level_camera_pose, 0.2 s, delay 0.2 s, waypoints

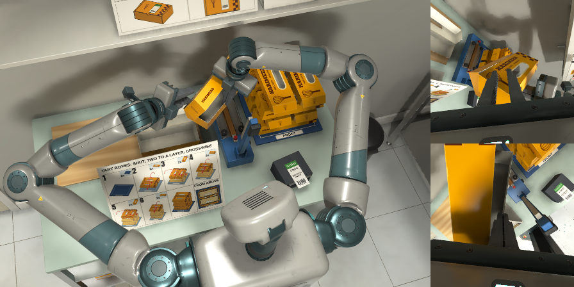R 77 1151 784, -10 99 8, 81 13 -57, 1. L -47 1085 754, 49 56 67, 32 -83 47, 22. Base. Camera 1578, 3 88 48, 100 -3 0
R519788446490599508581513443001 L488771438549556567532417547022 B500500500

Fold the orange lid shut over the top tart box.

R528792455489599511574516434001 L472772432549556566531417547022
